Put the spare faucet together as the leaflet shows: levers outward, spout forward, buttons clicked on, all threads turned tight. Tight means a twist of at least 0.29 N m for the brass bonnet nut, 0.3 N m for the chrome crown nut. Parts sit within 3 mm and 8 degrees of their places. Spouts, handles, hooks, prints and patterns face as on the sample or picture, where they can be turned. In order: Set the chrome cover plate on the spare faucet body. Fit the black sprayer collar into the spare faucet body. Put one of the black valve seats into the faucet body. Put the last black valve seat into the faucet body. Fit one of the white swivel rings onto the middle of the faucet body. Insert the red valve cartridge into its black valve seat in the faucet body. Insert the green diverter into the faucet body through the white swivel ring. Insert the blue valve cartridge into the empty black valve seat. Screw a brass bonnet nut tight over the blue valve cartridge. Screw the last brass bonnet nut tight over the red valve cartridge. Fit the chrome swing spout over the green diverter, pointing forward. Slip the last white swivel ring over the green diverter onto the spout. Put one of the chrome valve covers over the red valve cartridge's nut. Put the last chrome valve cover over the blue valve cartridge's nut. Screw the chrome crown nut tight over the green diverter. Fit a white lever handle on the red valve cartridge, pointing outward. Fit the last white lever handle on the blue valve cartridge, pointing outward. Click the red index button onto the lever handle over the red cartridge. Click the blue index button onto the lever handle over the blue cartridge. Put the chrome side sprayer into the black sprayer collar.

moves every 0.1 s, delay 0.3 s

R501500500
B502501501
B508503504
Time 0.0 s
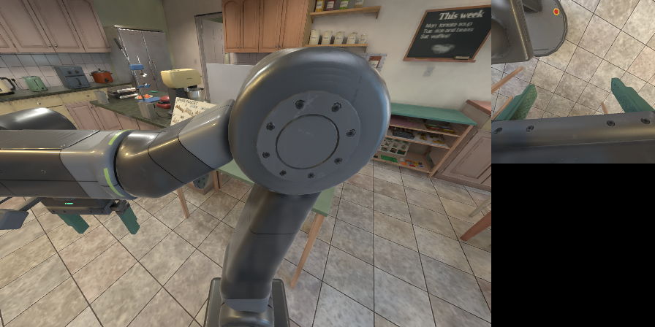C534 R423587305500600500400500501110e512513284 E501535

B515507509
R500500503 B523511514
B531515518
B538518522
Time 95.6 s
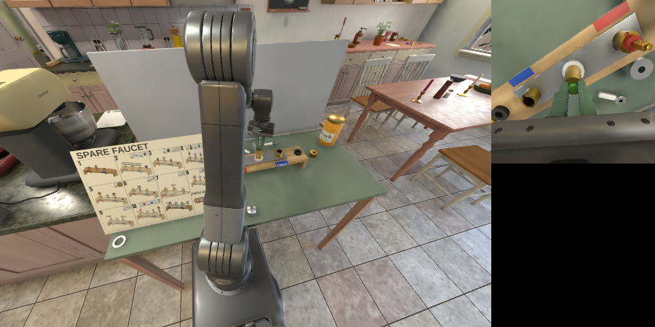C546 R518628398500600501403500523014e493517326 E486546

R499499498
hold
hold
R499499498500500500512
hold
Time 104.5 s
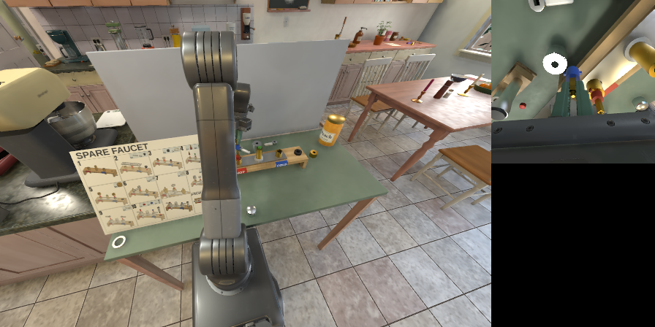C546 R493629409488598483581500442008e485524340 E486546

R540491497500519499500
R541491495500519499500
R543491493500518500500
R545491491500518500500
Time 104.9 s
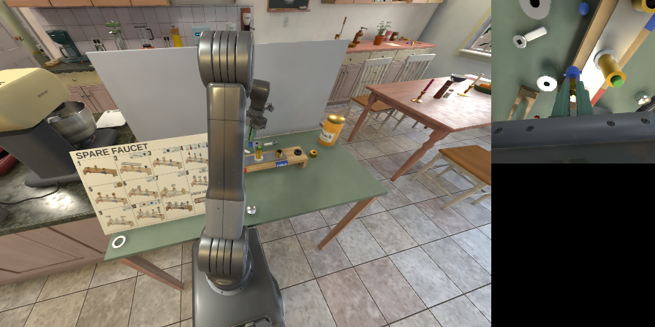C546 R509625410483598487563500422008e493524340 E486546

R547493490500517500500
R546494490500515499500
R538499491500511499500
R527503493500507500500
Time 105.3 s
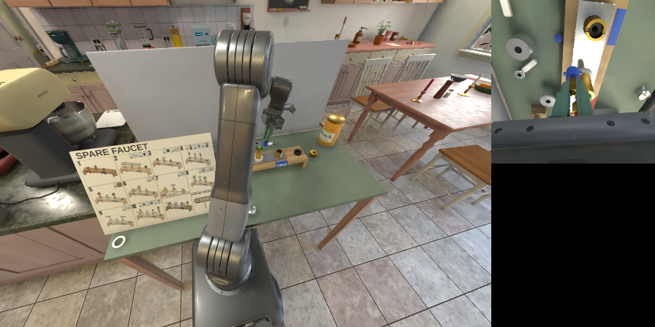C546 R526622408481598491542500409008e502523337 E486546

R514505496500504500500
R505504498
hold
hold
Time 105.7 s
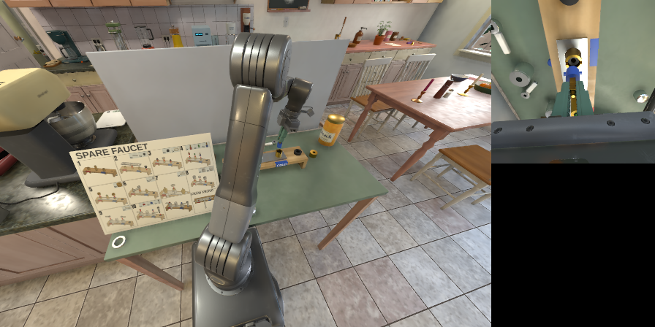C546 R543622405479598495525500403008e509524337 E486546

hold
hold
hold
R497499498
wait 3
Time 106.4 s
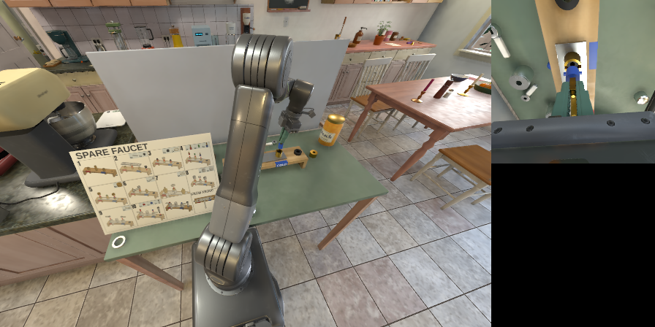C546 R544623404480598495524500403008e510525337 E486546

R500506499
R499511498500499500500
R499511498
R499507498
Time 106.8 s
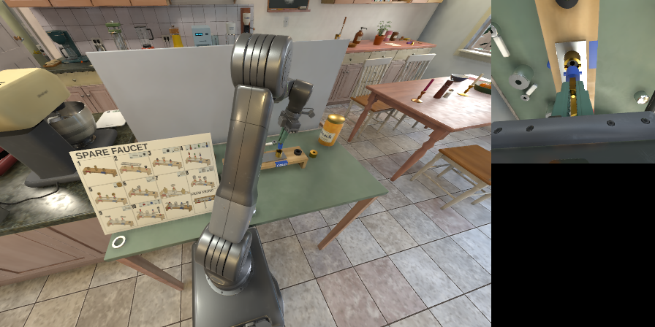C546 R543623404480598495524500403008e509525337 E486546

R499504499
R499502499
R499501499
hold
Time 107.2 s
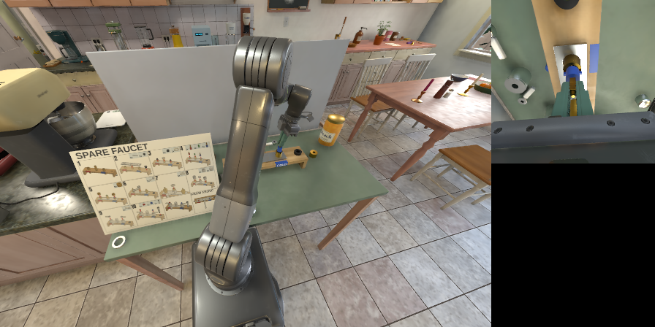C546 R543628404480598495525500403008e510526339 E486546

R499501499
R500503499
R500504499
R499504498
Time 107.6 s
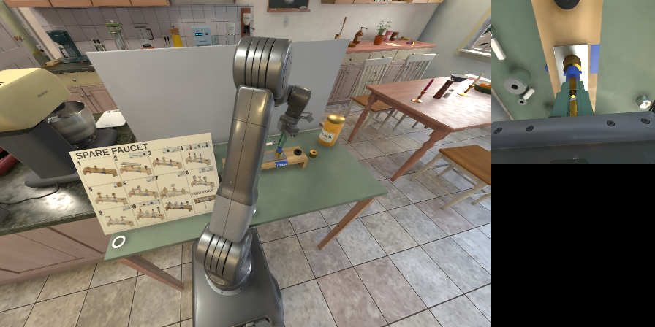C546 R543629404480598495525500403008e510526339 E486546

R499503498
hold
hold
R500503499
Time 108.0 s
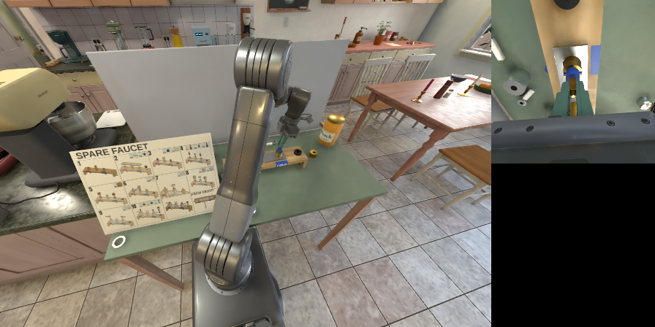C546 R543630404479598495525500403008e511527340 E486546

R500505499
R499506499
R499506499
R499507499
hold
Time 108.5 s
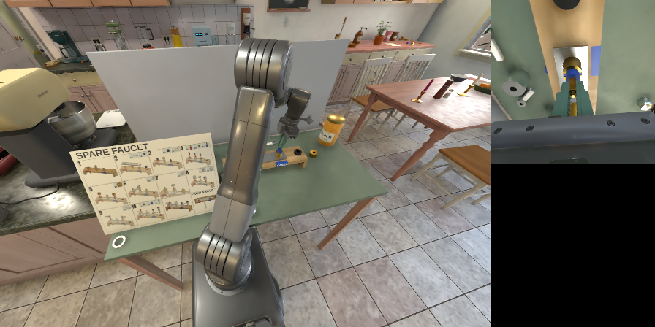C546 R544631404479598495525500403008e511527340 E486546

R500504499
R500500499
R500499499
R500498499
hold
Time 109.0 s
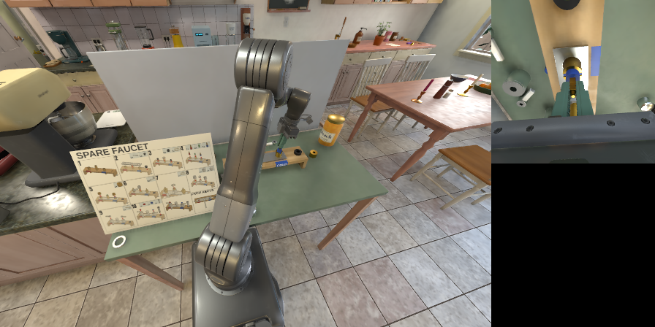C546 R544631404480598495525500403008e511527340 E486546

hold
R499498499500500499540
R499498499500500499540
R500498499501500500540
R500498499501500500540
R499498498500500500537
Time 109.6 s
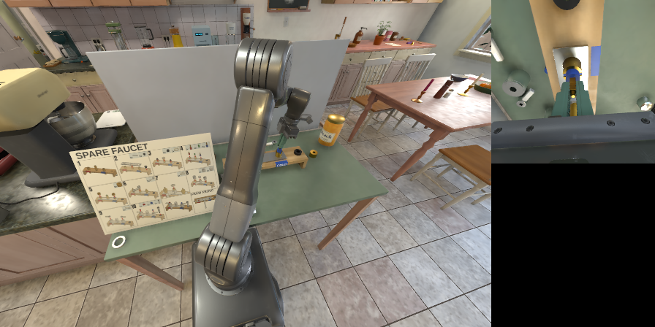C546 R543631404480598494525500403008e511527340 E486546

hold
hold
hold
hold
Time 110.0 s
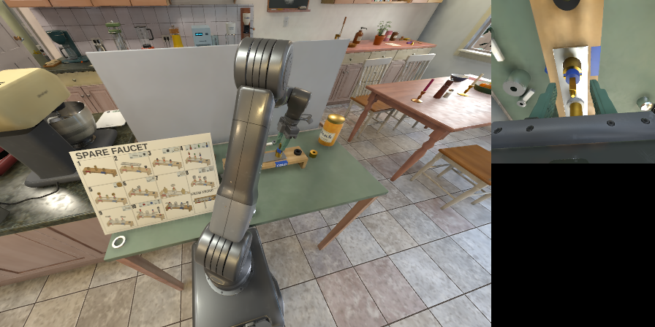C546 R543631404480598495525500403048e511527340 E486546

hold
R499493499
R499483499
R508478502500499499500
R522482507501498498500
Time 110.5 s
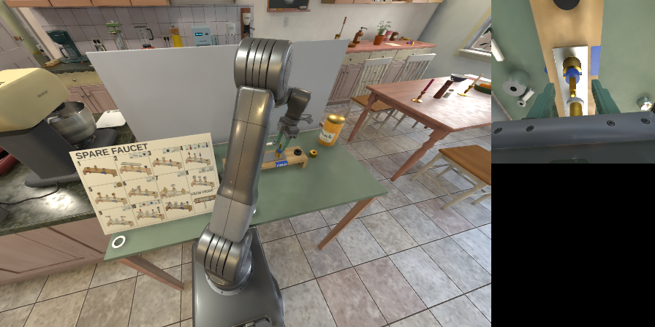C546 R543631404480598495525500403053e511527340 E486546

R535493512501498497500
R541506514501498496500
R543514515501497496500
R543518515502496495500
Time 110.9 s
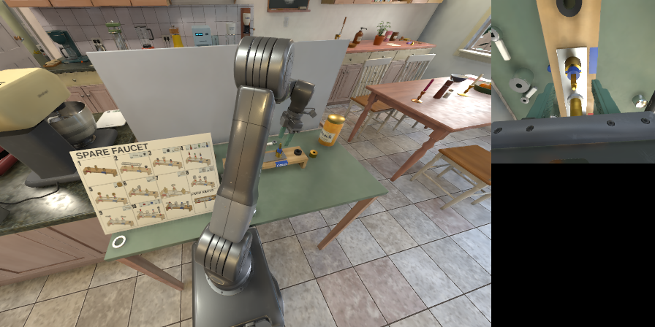C546 R548623406481598495527500404053e512526339 E486546

R542519515502496494500
R542519515502497494500
R542520515502497495500
R542521515503496495500
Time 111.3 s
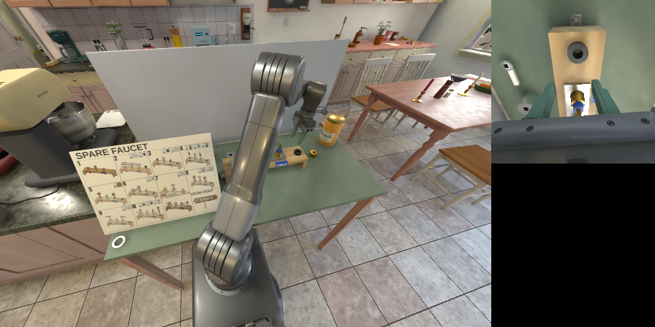C546 R566628413487599496531500405053e520535347 E486546

R540521514502496495500
R538522513502497495500
R532521511502498496500
R523518508
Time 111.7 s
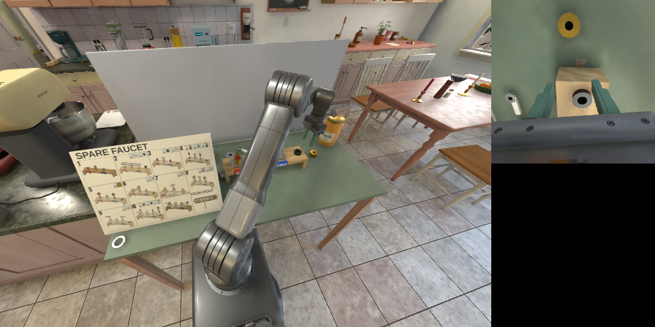C546 R582636419493600497535500406053e530547355 E486546

R513513504501499498500
R505508501
R501503500
hold
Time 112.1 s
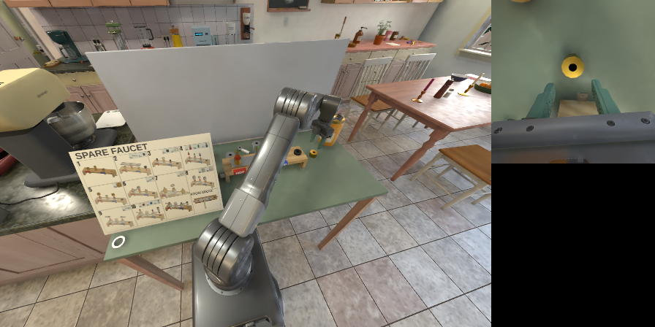C546 R598646425499600499539500408053e537559361 E486546

hold
hold
R499507499
R499516499
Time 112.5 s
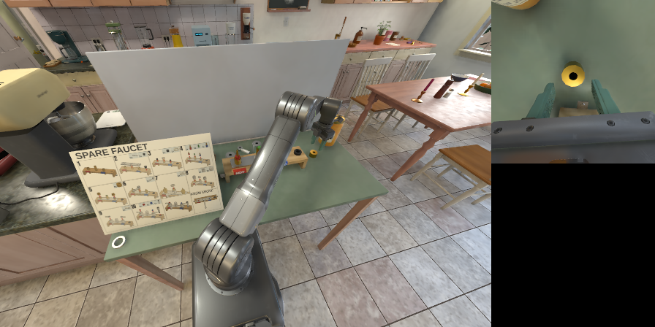C546 R600649425500600500540500408053e539562362 E486546

R499524498
R499526498
R499523498
R499515499
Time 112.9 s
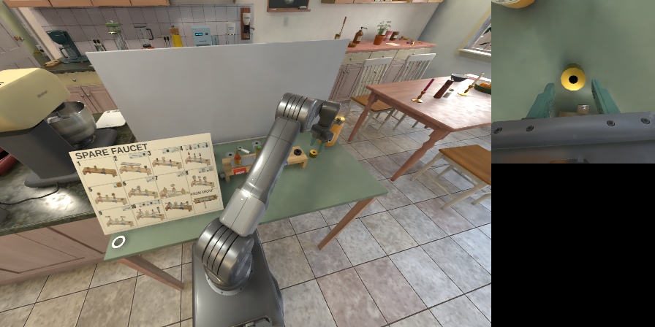C546 R600654426500600500540500408053e539563362 E486546

R499509499
R499506499
hold
hold
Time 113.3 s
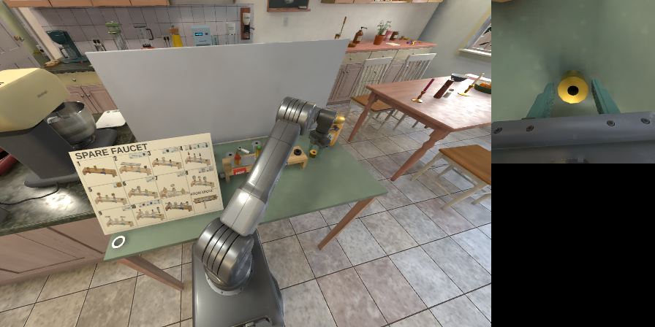C546 R600663425500600500540500408053e540567364 E486546

hold
hold
R499499499500500500460
R499499499500500500460
R500499499500500500460
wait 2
R499499498501500500490
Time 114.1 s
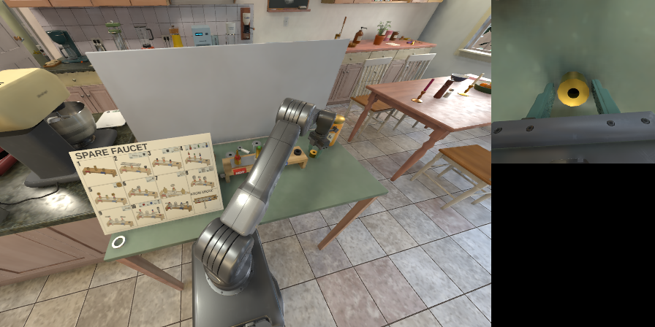C546 R600664425500600500540500408053e540568364 E486546

R499497498500500500490
R498486498500500500490
R497473499
R489461495
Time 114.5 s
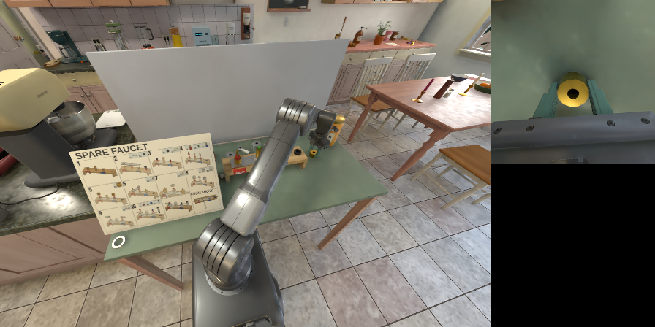C546 R600664425500600500540500408041e540568364 E486546

R481455492
R471454489
R465459486
R460465484
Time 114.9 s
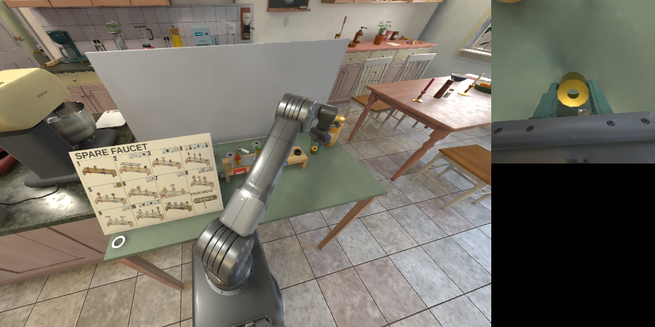C546 R598655425500600500540500408041e538561362 E486546

R458469483
R456472482
R455474482
R454476482
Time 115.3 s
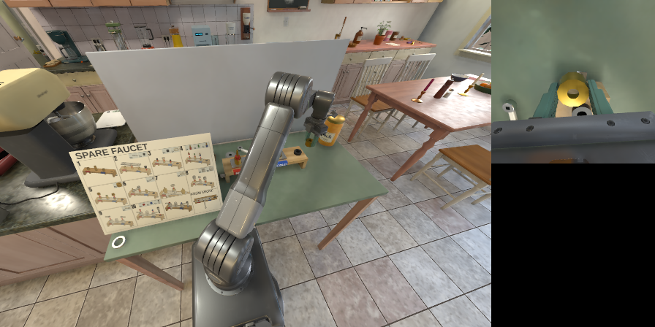C546 R584637420501600501540500408041e528544354 E486546

R454477482
R455478482
R457481483
R464487485
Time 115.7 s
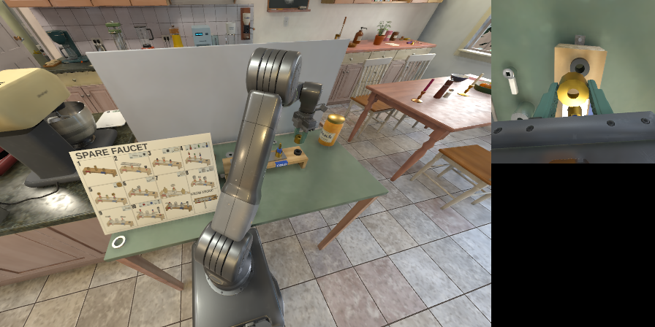C546 R565627412501600501540500408041e515530343 E486546

R472494489
R484499493
R493501497
hold
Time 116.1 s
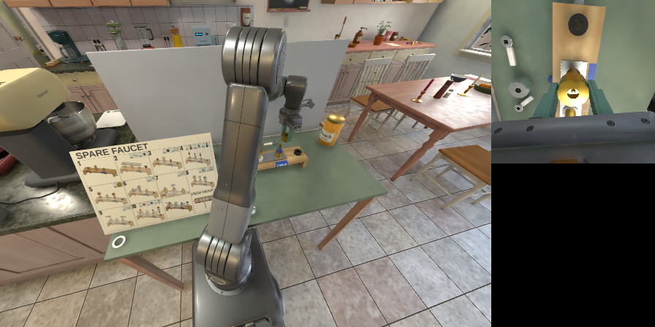C546 R548619406501600500540500408041e505521333 E486546

R499500499
hold
hold
R500505499
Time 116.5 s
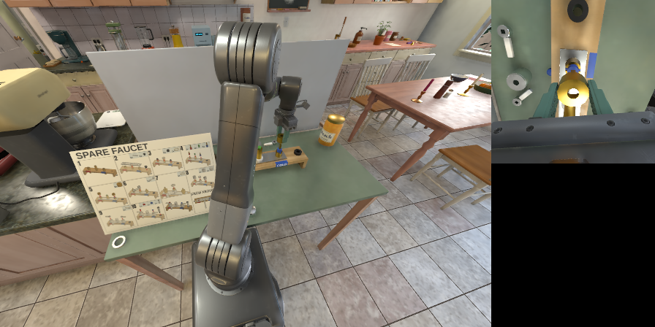C546 R544619404500600500540500408041e503520331 E486546

R501513499
R500524499
R499530499
R499527498
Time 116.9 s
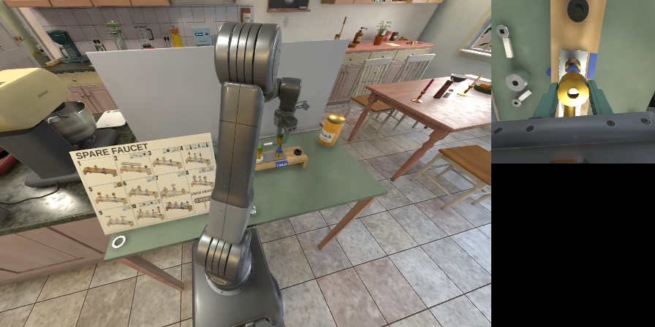C546 R544621404500600500540500408041e503520332 E486546

R500518498
R500511498
R499507499
R499504499
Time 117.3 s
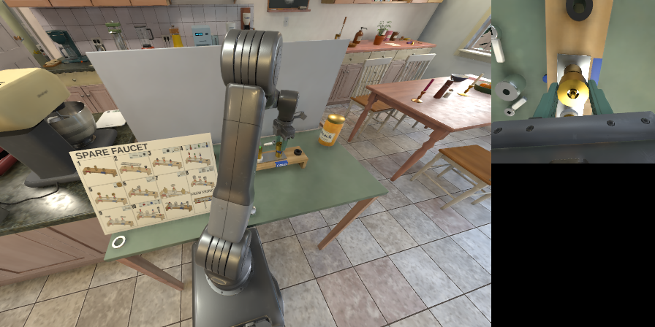C546 R544633404500600500540500408041e505523336 E486546

hold
R499500499
R499500499
R499501499
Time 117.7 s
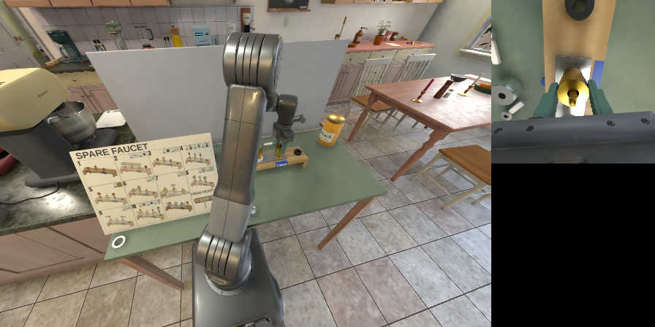C546 R544636404500600500540500408041e505525338 E486546

R499501498
hold
hold
R499500498500522500500
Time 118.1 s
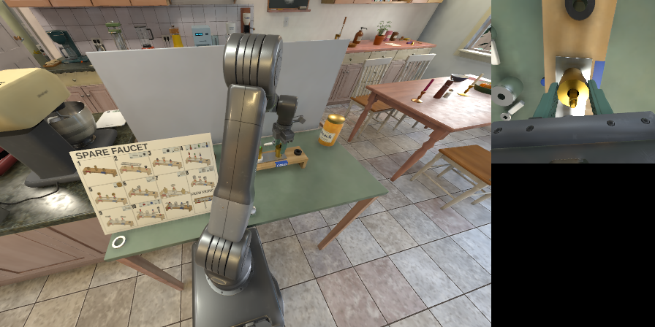C546 R544637404500600500540500408041e506525339 E486546

R499500498500545500500
R499500498500555501500
R499500498500555501500
R499500498500555500500
R499500498500556501500
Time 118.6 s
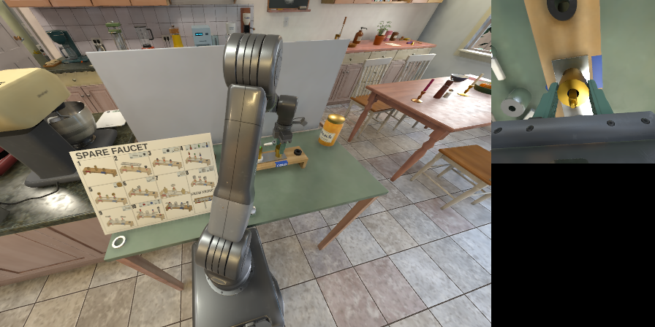C546 R544637404500600500509500400041e506525339 E486546

R499500499500556501500
R499500499500555500500
R499500499500555500500
R499500499501556501500
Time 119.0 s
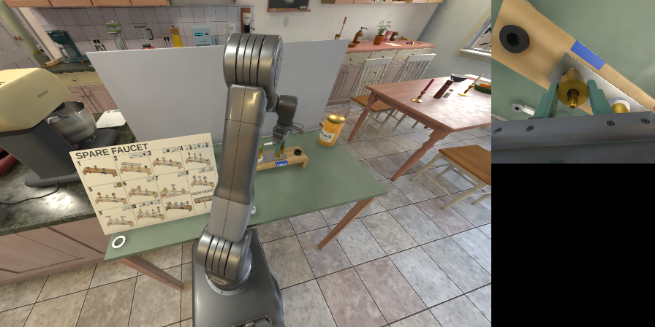C546 R544637404500600500433500426041e506525339 E486546

R499500499501556500500
R499500499500555500500
R500500499501555501500
R500500499501556500500
